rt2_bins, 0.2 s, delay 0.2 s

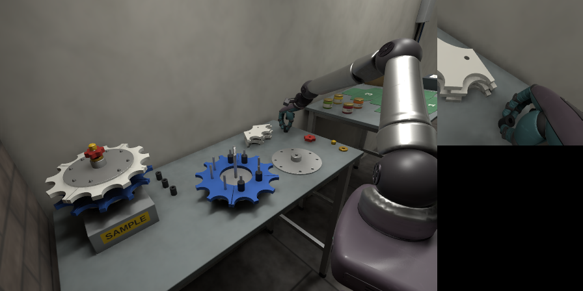R 522 -483 878, 0 0 -100, 91 -41 0, 14, tips 16 33 124, 24 60 125, 6 63 125, -10 40 64, -21 39 57. Base. Camera 112 516 1374, 57 -67 -48, -79 -61 -8

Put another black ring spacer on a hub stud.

0 127 137 148 128 128 132 255 128 128 128 128 128 128 128 128 128 128 128 126 128 128 127 128 128 128
